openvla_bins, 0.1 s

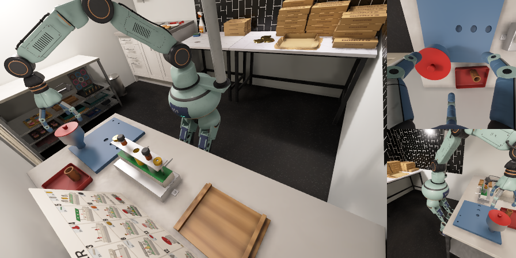R -577 -42 793, 17 74 65, 40 55 -73, 125, tips 0 -71 147, 61 35 147, -61 35 147. Base. Camera 1397, -17 -74 -65

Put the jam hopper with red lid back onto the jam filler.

120 127 133 128 128 128 226 128 128 128 128 128 128 128 128 128 128 128 128
